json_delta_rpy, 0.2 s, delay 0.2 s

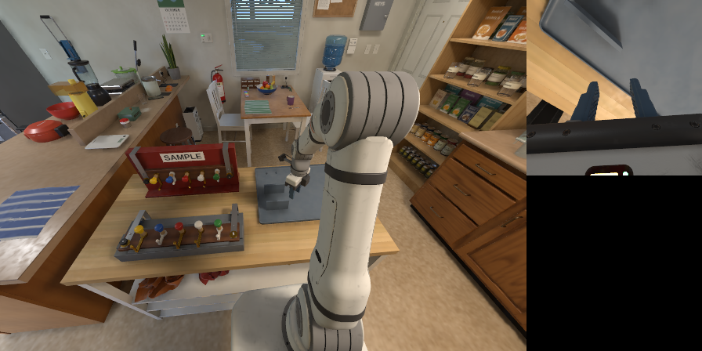R 496 -56 158, -1 0 -100, 69 -73 -1, 40. Base. Camera 6 140 731, 73 -9 -68, -12 -99 0

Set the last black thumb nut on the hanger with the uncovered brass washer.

{"arm": {"position": {"x": 14.4, "y": -55.4, "z": -4.7}, "rotation": {"roll": 0.0, "pitch": 0.2, "yaw": 7.4}}}
